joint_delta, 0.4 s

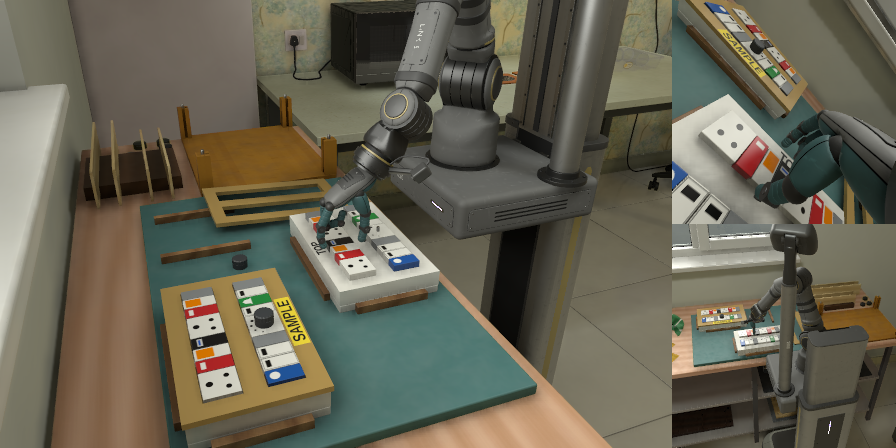R joints -39 14 1 130 -80 23 112, 402 211 883, 1 0 -100, 100 1 1, 36, tips 12 6 104, 12 71 105, 6 37 58. Torso joints 536. Base. Camera 681 949 1321, -30 -83 -46, -94 34 0

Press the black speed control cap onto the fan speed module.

R575562484376659546375499t500501500i500500500m500499504 B500500500
